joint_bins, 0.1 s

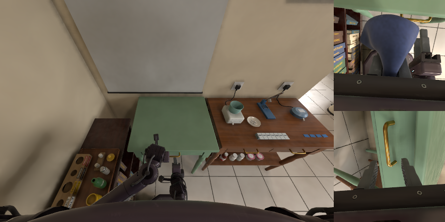R joints -6 12 -65 70 51 -17 -58, 381 -53 735, 81 0 -58, 58 0 81, 42. L joints -2 17 -53 110 37 -87 18, 357 45 878, 22 0 -98, 0 -100 0, 18. Torso joints 855. Base. Head 0 50. Camera 130 0 1562, 64 0 -76, 0 -100 0

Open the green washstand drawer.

129 126 128 125 128 129 129 97 128 128 127 128 128 128 128 22 128 128 128 128 128 128
